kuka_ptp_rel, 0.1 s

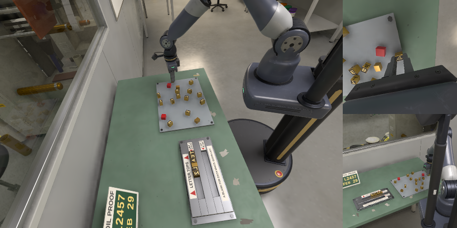R joints -1 55 80 0 45 -27, 557 8 27, 0 0 -100, 47 -89 0, 20. Torso joints 527. Base. Camera 280 733 594, 27 -60 -75, -95 -30 -10

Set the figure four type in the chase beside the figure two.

PTP_REL {A1 -0.03, A2 -0.53, A3 0.14, A4 0.00, A5 0.38, A6 0.03}
GRIP(0.0)
